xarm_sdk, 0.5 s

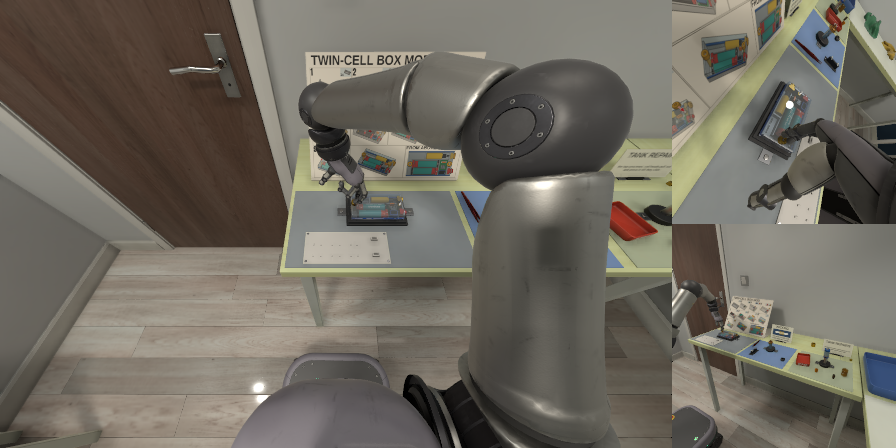R 495 -5 69, 10 31 -94, -28 -90 -33, 79, tips 13 -7 104, 20 85 106, 6 85 105, -8 34 55. Base. Camera 122 0 456, 58 1 -82, 1 -100 0
arm.set_servo_cartesian([494.8, -5.2, 69.1, -160.8, -0.3, -17.3])
arm.set_gripper_position(834)
arm.move_thumb(12.6, -6.6, 103.9)
arm.move_index(20.0, 85.3, 105.6)
arm.move_middle(6.1, 84.8, 105.4)
arm.move_ring(-8.3, 33.9, 55.3)
base.move(0.0, 0.0, 0.0)

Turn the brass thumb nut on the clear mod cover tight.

arm.set_servo_cartesian([503.8, -6.2, 72.0, -159.9, 0.2, -30.3])
arm.set_gripper_position(845)
arm.move_thumb(12.6, -6.7, 103.9)
arm.move_index(20.0, 85.5, 105.5)
arm.move_middle(4.1, 86.8, 106.4)
arm.move_ring(-8.3, 34.1, 55.2)
base.move(0.0, 0.1, 0.0)
